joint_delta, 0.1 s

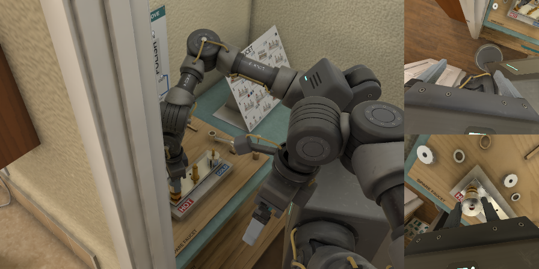R joints 104 16 -114 107 -67 8 147, 483 -120 130, 0 0 -100, 56 -83 0, 45. L joints 14 143 68 131 -70 78 160, 196 244 553, 21 2 -98, -36 -93 -10, 110. Torso joints 755. Base. Camera 217 658 1129, 16 -70 -69, -98 -21 0

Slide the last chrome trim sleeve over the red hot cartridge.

R497499498497501497498491 L501499500500499500499500 B500500500
